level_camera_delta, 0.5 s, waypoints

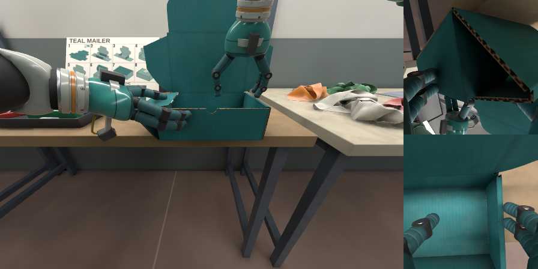R 96 65 374, 2 94 35, 100 -3 1, 85, tips 0 -52 146, 12 51 147, -12 51 147. L -69 88 299, 71 31 63, -57 -26 78, 88, tips 0 54 145, 12 -51 147, -12 -51 147. Base. Head 0 28. Camera 963, 0 47 88, 100 0 0

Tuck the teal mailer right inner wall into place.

R532530525528500501483t500511500i500486500m500486500 L500504500498500499497t500497501i500499500m500501500 B500500500
